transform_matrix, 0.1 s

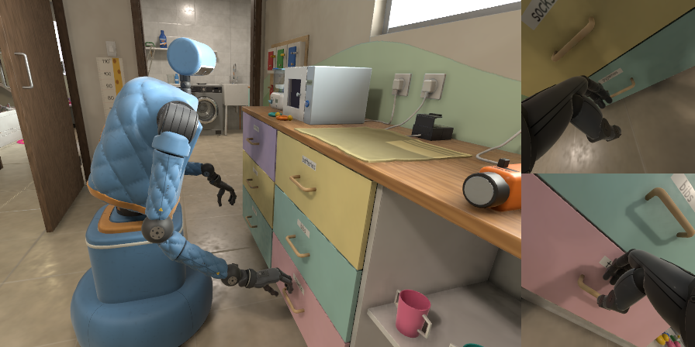R 511 -321 262, 54 -4 -84, 84 -3 54, 32, tips 17 22 124, 26 71 125, 6 71 125, -15 72 121. L 409 281 355, -6 0 -100, -98 -21 6, 49, tips 17 -14 124, 27 -79 125, 6 -79 124, -16 -80 121. Camera 172 -1127 1021, 28 90 -33, 96 -28 3
right matrix: 0.048 0.842 0.537 0.511 0.999 -0.031 -0.041 -0.321 -0.017 0.538 -0.843 0.262; gripper: 0.032; thumb: 0.017 0.022 0.124; index: 0.026 0.071 0.125; middle: 0.006 0.071 0.125; ring: -0.015 0.072 0.121
left matrix: 0.214 -0.975 -0.055 0.409 -0.977 -0.214 -0.004 0.281 -0.008 0.055 -0.998 0.355; gripper: 0.049; thumb: 0.017 -0.014 0.124; index: 0.027 -0.079 0.125; middle: 0.006 -0.079 0.124; ring: -0.016 -0.080 0.121

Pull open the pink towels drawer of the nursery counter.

right matrix: 0.031 0.842 0.538 0.525 0.999 -0.021 -0.024 -0.324 -0.009 0.539 -0.842 0.238; gripper: 0.033; thumb: 0.017 0.023 0.124; index: 0.026 0.072 0.125; middle: 0.006 0.072 0.125
left matrix: 0.215 -0.975 -0.056 0.409 -0.977 -0.215 -0.004 0.281 -0.009 0.055 -0.998 0.355; thumb: 0.017 -0.013 0.124; index: 0.026 -0.080 0.125; middle: 0.006 -0.079 0.125
